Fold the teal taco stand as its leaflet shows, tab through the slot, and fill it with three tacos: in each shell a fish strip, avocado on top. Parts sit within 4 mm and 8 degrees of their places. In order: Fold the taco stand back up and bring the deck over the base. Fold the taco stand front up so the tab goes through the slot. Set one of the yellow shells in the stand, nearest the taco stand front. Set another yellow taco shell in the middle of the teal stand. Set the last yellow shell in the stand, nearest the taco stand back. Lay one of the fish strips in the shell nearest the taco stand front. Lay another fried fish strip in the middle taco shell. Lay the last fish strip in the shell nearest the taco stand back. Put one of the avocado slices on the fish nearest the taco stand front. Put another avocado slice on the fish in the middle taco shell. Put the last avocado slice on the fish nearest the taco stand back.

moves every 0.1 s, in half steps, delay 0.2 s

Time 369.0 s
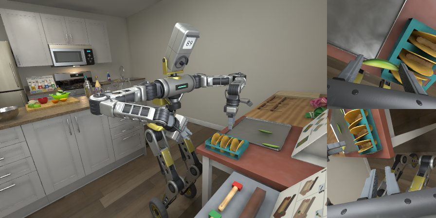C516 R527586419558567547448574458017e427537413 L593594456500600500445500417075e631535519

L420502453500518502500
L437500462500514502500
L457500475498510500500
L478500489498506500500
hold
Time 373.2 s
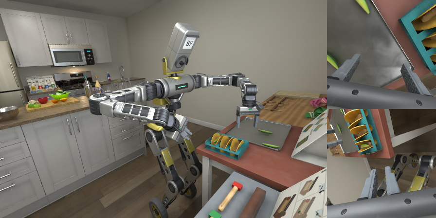C516 R527586419558567547448574458017e427537413 L617596456499600500400499506087e633536527

L595516527500554498500
L585516525500550498500
L573514521500542500500
L555510514500530500500
L536506509500520498500
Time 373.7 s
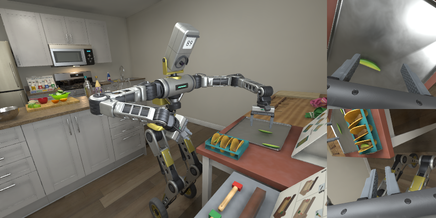C516 R527586419558567547448574458017e427537413 L645601465500600500418500557087e634538536

L516502503500510498500
L504500502
hold
hold
L498514500500502500500
L498530498
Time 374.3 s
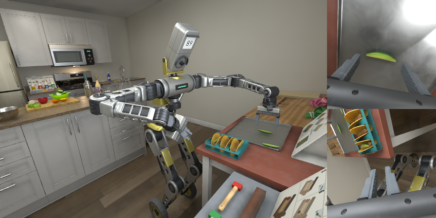C516 R527586419558567547448574458017e427537413 L654603467500600500429500570087e635539536

L498536498
L498534498
L500526500
L500518500
hold
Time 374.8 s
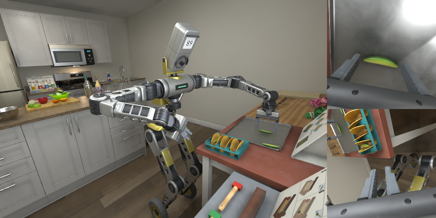C516 R527586419558567547448574458017e427537413 L653610467500600500429500571087e634542535

hold
hold
hold
L502500500500500500497
L502500500500500500496
L500500500
